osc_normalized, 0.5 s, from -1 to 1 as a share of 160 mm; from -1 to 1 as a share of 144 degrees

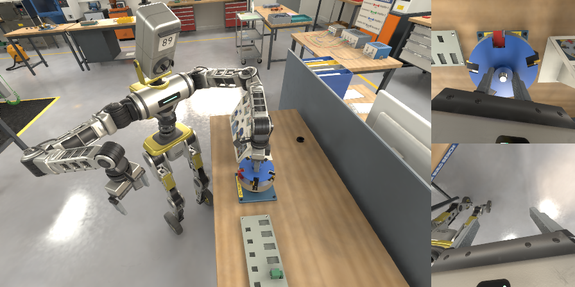R 360 -349 1102, 0 0 -100, 39 -92 0, 110. L 544 98 1035, 0 -1 -100, -56 83 0, 39. Base. Camera 865 -388 1688, -57 48 -67, 69 72 -7

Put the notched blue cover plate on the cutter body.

[0.000, 0.000, 0.000, 0.000, 0.000, 0.000, -0.99, 0.001, -0.001, -0.077, 0.000, 0.000, 0.000, 0.47, 0.000, 0.000, 0.000]
